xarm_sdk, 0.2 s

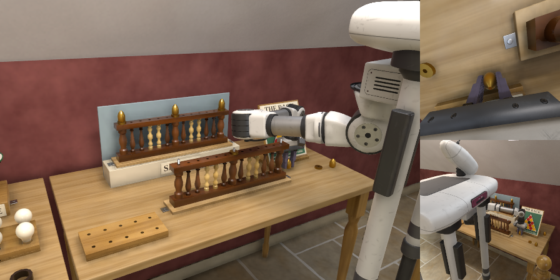R 657 -265 20, 0 0 -100, 25 97 0, 26. Base. Camera -121 853 635, 70 -61 -36, -65 -76 3
arm.set_servo_cartesian([656.8, -265.0, 20.2, 179.8, -0.2, 165.4])
arm.set_gripper_position(203)
base.move(0.0, 0.0, 0.0)

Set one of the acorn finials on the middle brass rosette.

arm.set_servo_cartesian([658.2, -264.7, 57.2, 179.8, 0.0, 165.5])
arm.set_gripper_position(0)
